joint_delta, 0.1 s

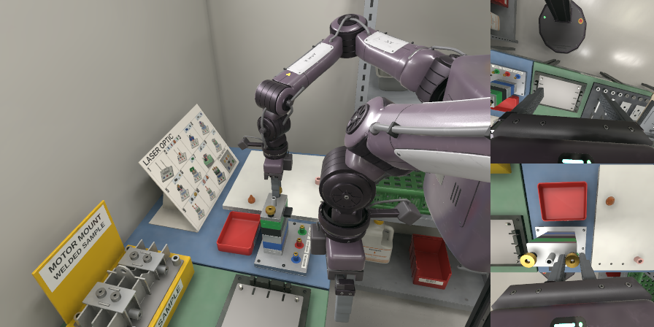R joints 109 56 -120 110 -73 5 -33, 447 -270 173, 1 0 -100, -9 -100 0, 27. L joints 151 34 -129 139 -54 32 -172, 323 130 303, 0 0 -100, 0 100 0, 110. Torso joints 826. Base. Camera 387 491 782, 15 -82 -56, -99 -12 -9

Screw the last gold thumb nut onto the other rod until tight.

R472506535499482492768473 L501501500501500500500500 B500500500
